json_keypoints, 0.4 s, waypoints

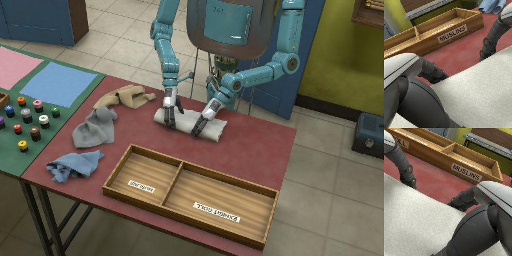R 514 -89 779, 12 37 -92, 99 -6 10, 93, tips 14 -9 124, 21 100 126, 4 99 125. L 519 5 780, 7 -38 -92, -99 5 -10, 92, tips 15 9 124, 21 -99 125, 4 -99 125. Base. Camera 1761 282 2025, -69 -17 -70, -29 95 6
{"right": {"points": [500.3, -133.2, 890.0, 458.1, -85.5, 773.6, 570.6, -92.4, 785.1], "thumb": [14.4, -9.1, 123.9], "index": [21.5, 99.5, 125.6], "middle": [3.8, 98.7, 125.3]}, "left": {"points": [510.6, 50.6, 890.7, 463.6, 8.4, 774.2, 575.2, 2.2, 785.7], "thumb": [15.2, 8.7, 123.9], "index": [21.3, -98.7, 125.4], "middle": [4.0, -98.7, 125.3]}, "base": [0.0, 0.0, 0.000]}

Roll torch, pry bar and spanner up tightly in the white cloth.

{"right": {"points": [496.5, -132.5, 890.0, 453.1, -84.8, 773.4, 568.2, -91.8, 785.3], "thumb": [14.4, -11.1, 123.3], "index": [21.5, 102.8, 124.6], "middle": [3.9, 102.2, 125.2]}, "left": {"points": [507.7, 51.6, 890.3, 458.6, 8.5, 774.1, 573.9, 2.2, 785.7], "thumb": [14.4, 13.3, 122.4], "index": [21.4, -103.2, 125.4], "middle": [4.0, -102.9, 125.3]}, "base": [0.1, 0.0, 0.000]}
